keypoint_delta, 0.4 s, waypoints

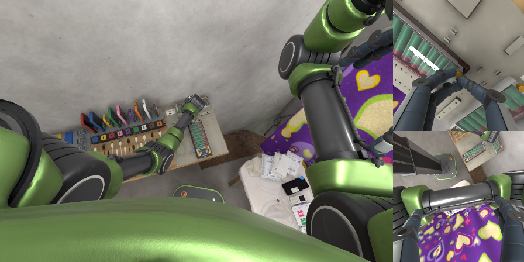R 243 192 138, 0 100 0, 17 0 99, 126, tips 0 -75 146, 12 74 147, -12 74 147. L -38 915 478, 9 99 -9, -77 13 63, 0, tips 0 8 144, 12 -12 147, -12 2 142. Base. Head 10 66. Camera 1814, 0 91 41, 100 0 0

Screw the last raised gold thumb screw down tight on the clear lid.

R500500500i500500500m500500500 L509501500494501499479501488t500482490i500521490m500507497 B500500500 E500500
